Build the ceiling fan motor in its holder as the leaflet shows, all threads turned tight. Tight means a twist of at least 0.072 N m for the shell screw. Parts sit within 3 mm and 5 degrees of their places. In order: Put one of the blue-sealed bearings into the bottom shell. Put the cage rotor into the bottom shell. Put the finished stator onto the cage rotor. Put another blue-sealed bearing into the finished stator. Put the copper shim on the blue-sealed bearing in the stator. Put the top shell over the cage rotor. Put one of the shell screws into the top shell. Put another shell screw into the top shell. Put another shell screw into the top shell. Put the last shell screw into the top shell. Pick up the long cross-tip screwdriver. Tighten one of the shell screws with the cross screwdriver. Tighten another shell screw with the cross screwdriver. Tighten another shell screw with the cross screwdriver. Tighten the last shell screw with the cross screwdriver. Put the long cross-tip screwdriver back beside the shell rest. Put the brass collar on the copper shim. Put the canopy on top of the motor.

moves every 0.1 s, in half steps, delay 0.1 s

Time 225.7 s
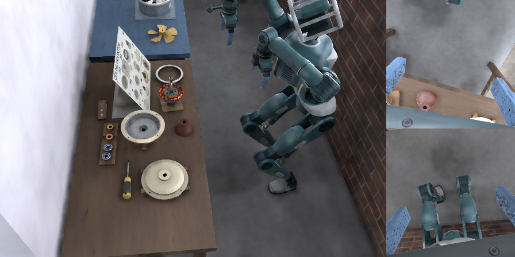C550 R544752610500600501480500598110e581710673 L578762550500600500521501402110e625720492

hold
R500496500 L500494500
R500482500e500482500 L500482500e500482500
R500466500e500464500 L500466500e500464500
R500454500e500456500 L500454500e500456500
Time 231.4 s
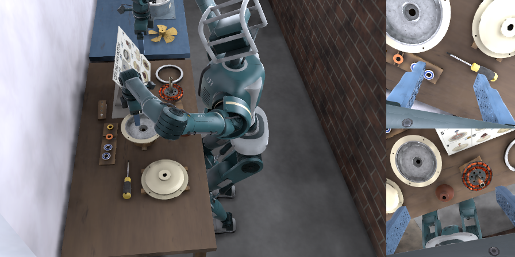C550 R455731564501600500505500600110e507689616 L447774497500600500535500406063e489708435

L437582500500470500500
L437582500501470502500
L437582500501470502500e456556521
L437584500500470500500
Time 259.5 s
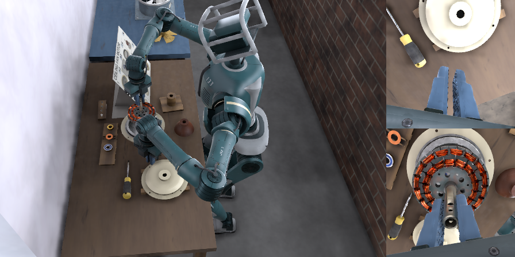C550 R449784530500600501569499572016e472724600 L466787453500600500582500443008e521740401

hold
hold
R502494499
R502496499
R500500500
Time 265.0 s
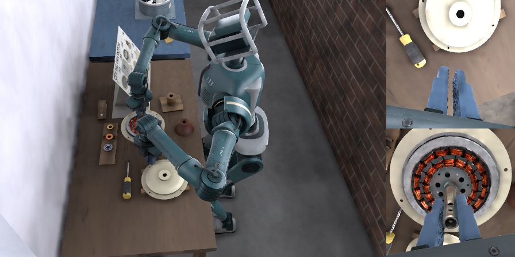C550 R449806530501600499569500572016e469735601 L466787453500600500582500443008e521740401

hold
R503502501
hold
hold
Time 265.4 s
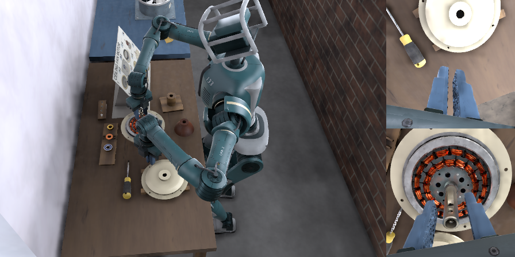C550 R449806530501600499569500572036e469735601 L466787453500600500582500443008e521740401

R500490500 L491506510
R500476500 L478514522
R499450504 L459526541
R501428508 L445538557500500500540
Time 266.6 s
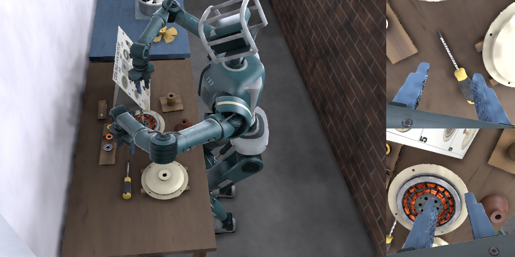C550 R450788557500600499569501572036e480728627 L434808484501600499582499443054e480730429

R503500602e556508572 L429546570503498501500e443534582
R503500602e557512567 L431548570
R504502604 L433550565
R504502604 L441550558500500500500
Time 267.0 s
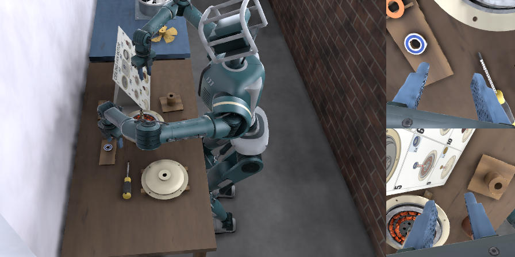C550 R450788577501600499569501572036e492731643 L421818497500600500583500444054e468738448

R504502598 L460544539
R504500587503500501500 L479532520
R503498564 L489516506
R501498540 L496504501
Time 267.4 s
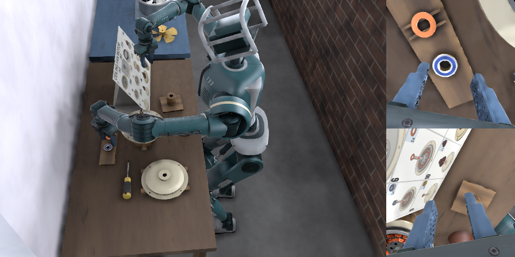C550 R451789600501600498569501572036e505736655 L410828508501600500583499444054e463747461

R499500517
hold
hold
R500500500 L494512496
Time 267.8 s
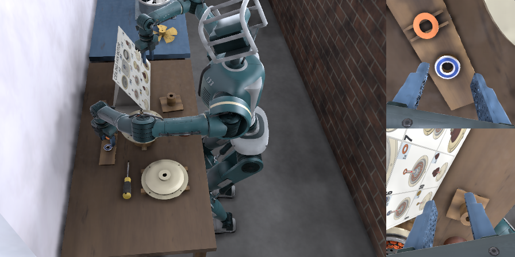C550 R451789607500600499569500572036e508737657 L409829508500600500583500444054e463747462

L491526492
L492536494
L492536496
L497532499
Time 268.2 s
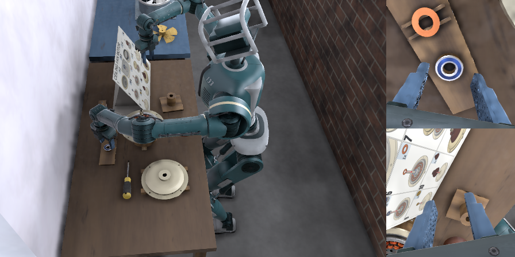C550 R451789607500600499569500572036e508737657 L408833507500600500583500444054e462751463

L500526500
L500516500
hold
hold
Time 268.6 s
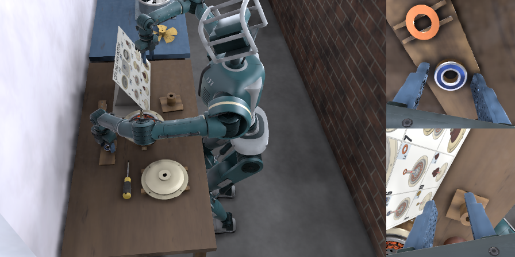C550 R451789607500600499569500572036e508737657 L408839507500600500583500444054e462755464

hold
L500500500500500500460
L500500500500500500460
L500500500500500500460
L500500500500500500460
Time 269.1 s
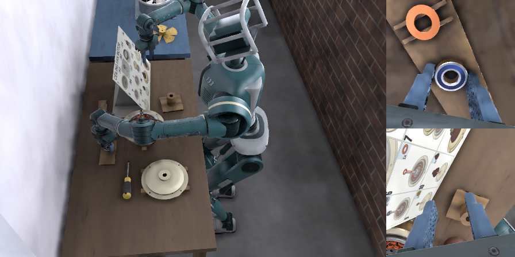C550 R451789607500600499569500572036e508737657 L408839507500600500583500444039e462755464

hold
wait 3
L502484499
L504466501
L515440508
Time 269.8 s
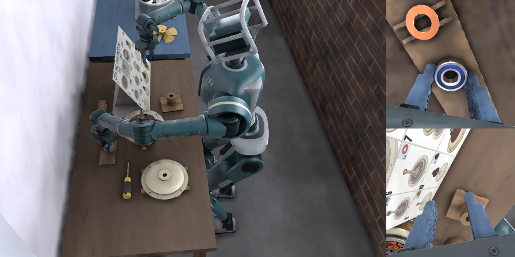C550 R451789607500600499569500572036e508737657 L408838507500600500583500444038e462754464

L532420513500500500500
L544410519e511428475
L556410523
L564414527
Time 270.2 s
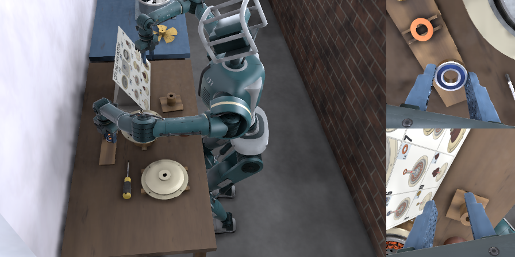C550 R451789607500600499569500572036e508737657 L414822510499600500583501444038e464742459

L567416528
L568418528
L571422529
L571430529
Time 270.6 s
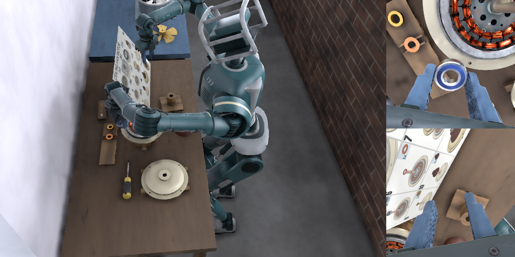C550 R451789607500600499569500572036e508737657 L428804516499600500583501444038e468728455

L568440528
L554462524500502500500e513466506
L537484515
L518496509499500498500
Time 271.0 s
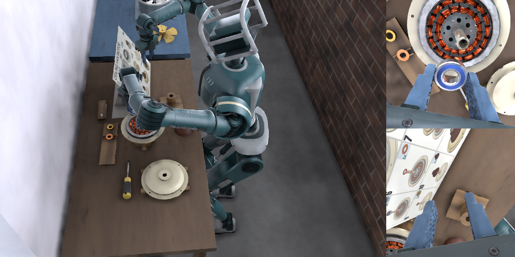C550 R451789607500600499569500572036e508737657 L441792522500600500583501444038e471719454

hold
hold
hold
hold
L503502503
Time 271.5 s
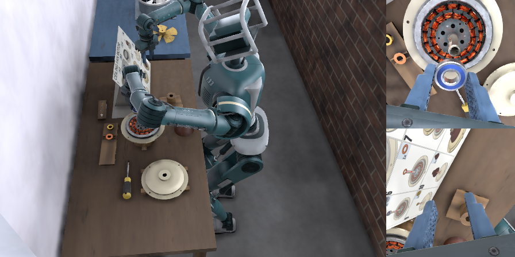C550 R451789607500600499569500572036e508737657 L444791523500600500583500444038e471718455

L504502507
L504504507
L504504507
L507506508502500499500
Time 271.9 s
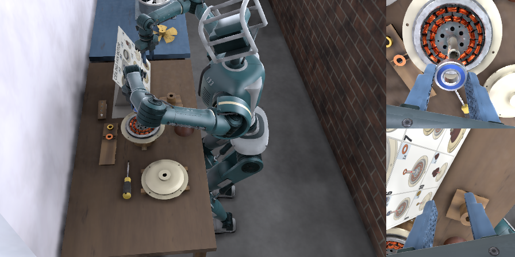C550 R451789607500600499569500572036e508737657 L445792525500600500583500444038e471719456

L507506508
L505504509
L505504509
L505504509
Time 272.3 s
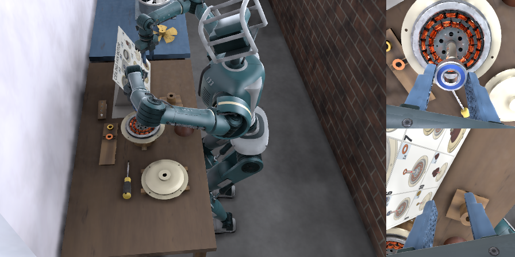C550 R451789607500600499569500572036e508737657 L447793527500600501583500444038e471719457

L506506506502500499500
L504508505
L503508503
L503510503
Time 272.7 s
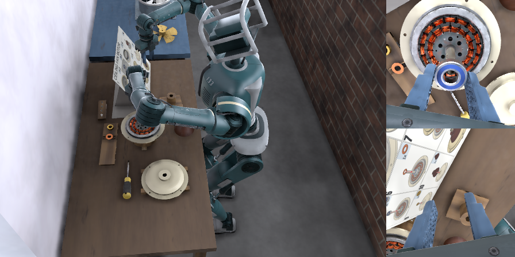C550 R451789607500600499569500572036e508737657 L448794528501600502583500444038e470720458

L501510502
L500510500
L500512500
L500512500
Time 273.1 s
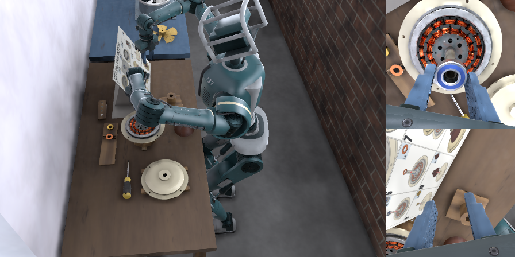C550 R451789607500600499569500572036e508737657 L448797528501600502583500444038e470721458

L500510500
L500510500
L500510500
L500510500
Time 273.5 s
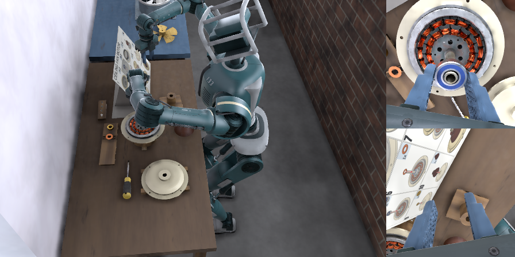C550 R451789607500600499569500572036e508737657 L448799528501600502583500444038e469722458

L500512500
L502512499
L502510499
L500510500
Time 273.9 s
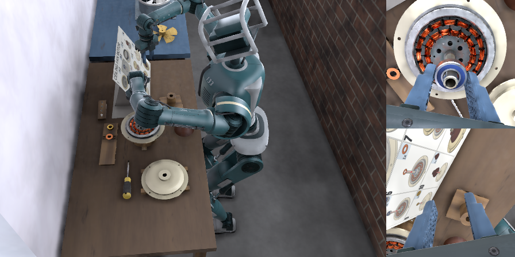C550 R451789607500600499569500572036e508737657 L448802528501600502583500444038e468723459

L500510500
L500510500
L500510500
L500510500
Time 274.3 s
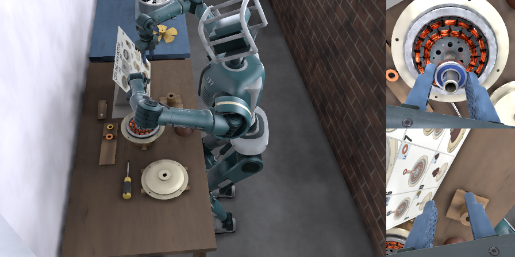C550 R451789607500600499569500572036e508737657 L448804528501600502583500444038e468724459

L500512500
L500512500
L500510500
L500510500
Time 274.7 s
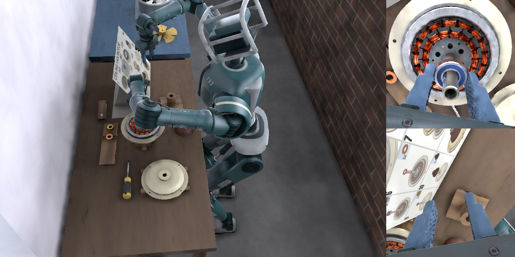C550 R451789607500600499569500572036e508737657 L448807528501600501583500444038e467726459

L500510500
L500510500
L501510502
L501510502
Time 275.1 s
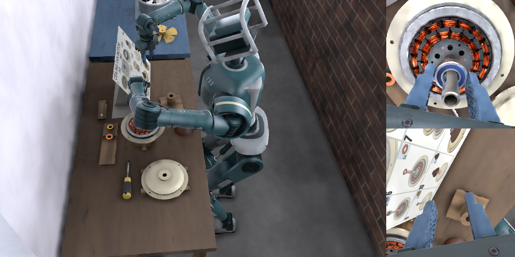C550 R451789607500600499569500572036e508737657 L448809528501600501583500444038e467727460

L500510500e500500506
Re502494499 L500512500
L500510500
L500510500
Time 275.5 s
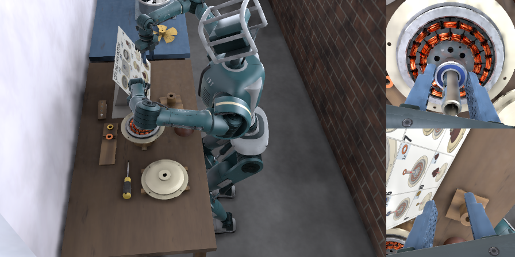C550 R451789607500600500569500572036e508736657 L448812528501600501583500443038e467727460

L500512500
L500512500
L500510500
L500510500
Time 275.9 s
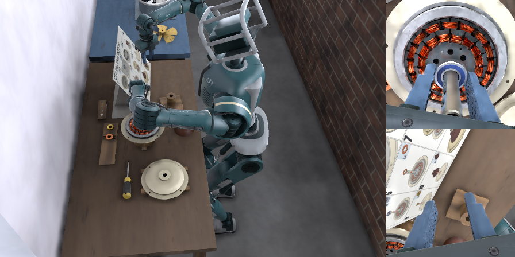C550 R451789607500600499569500572036e508736657 L448814528501600501582500443038e466728461

L500510500
L500510500
L500508500
hold
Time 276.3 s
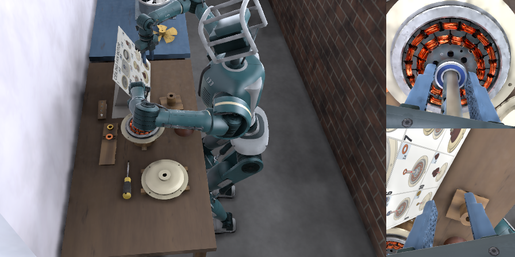C550 R451789607500600499569500572036e508736657 L448816528501600501582500443038e466730461

L500500500
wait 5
L500500500500500500514
hold
hold
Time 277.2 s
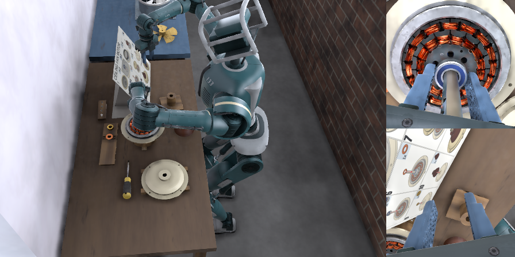C550 R451789607500600499569500572036e508736657 L448816528500600501582500443044e466730461

hold
hold
hold
L500486500
L500466500
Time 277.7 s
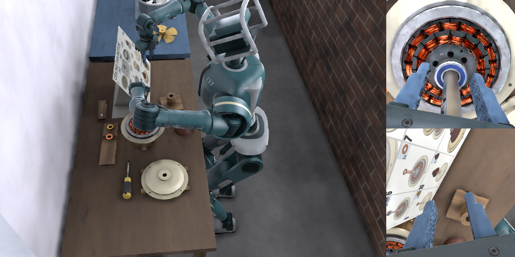C550 R451789607500600499569500572036e508736657 L448816528501600501582500443052e466730461

L500438500
L500416500
L497416499499496498500
L493430498499490498500
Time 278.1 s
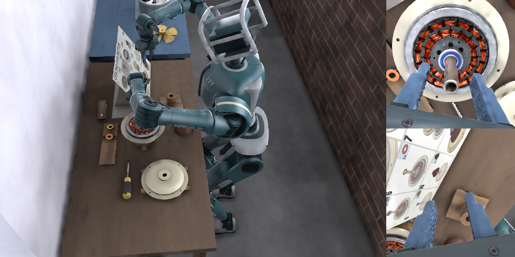C550 R451789607500600499569500572036e508736657 L448801528501600502583500444052e468724459

L489452499499486498500
L487470500502482499500
L485484499502478499500e504490501
L481490500502474499490e503490503
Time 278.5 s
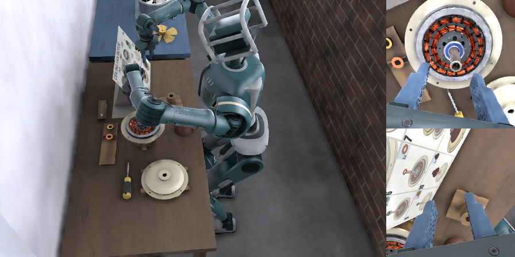C550 R451789607500600499569500572036e508736657 L446792528501600502588500452052e470720458

L479494501502470499500e501494504
L478496499501466497500e501498502
L477498499503464497500e501500502
L475502500504464499500
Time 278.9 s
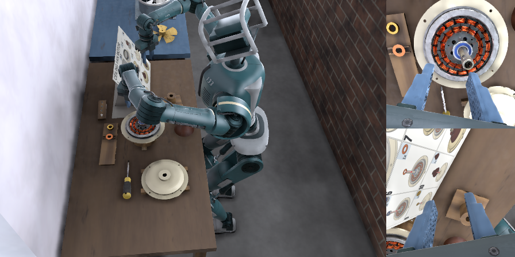C550 R451789607500600499569500572036e508736657 L441790528502600505597499477042e471718458

L473506501503460501500
L470510499503456501500
L470516499504456499500
L470522499504458501500
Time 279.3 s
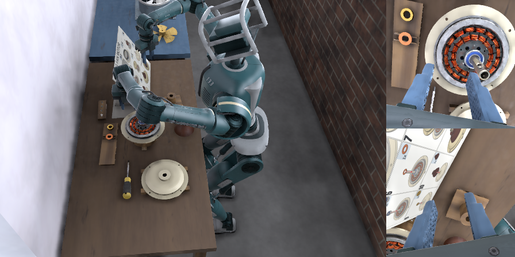C550 R451789607500600499569500572036e508736657 L434792528499600507600500509042e470719459

L466532499504454501500
L464540500504450501500
L466540499503452501500
L472536499503458501500
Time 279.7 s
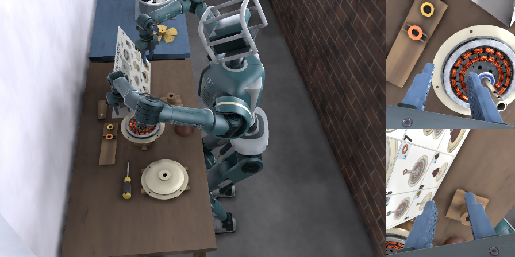C550 R451789607500600499569500572036e508736657 L427799527496599510590499543042e469722461

L477530499503466503500e496502514
L478528499501470504500e496502514
L472534499501462504500e492512515
L465546497503452501500e491518522
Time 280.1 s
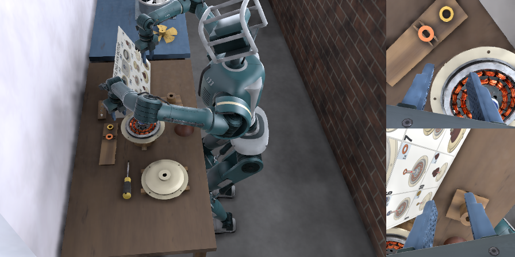C550 R451789607500600499569500572036e508736657 L421806527491599510575500566042e467724464

L459550497503444503500e488530521
L459550497502442506500e487538517
L467540496501454504500e489532516
L476530498501466504500e491528511
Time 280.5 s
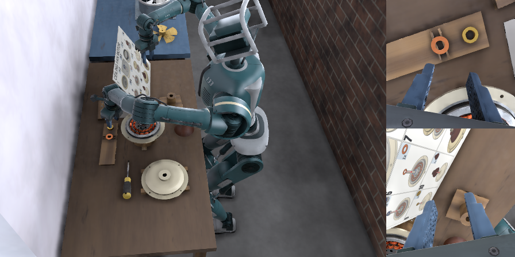C550 R451789607500600499569500572036e508736657 L413817526485599507542500591042e464730468

L480526498501472504500e494526506
L482528498501474502500e494524513
L480530498501474502500e495522516
L482534498499476503500e494532513
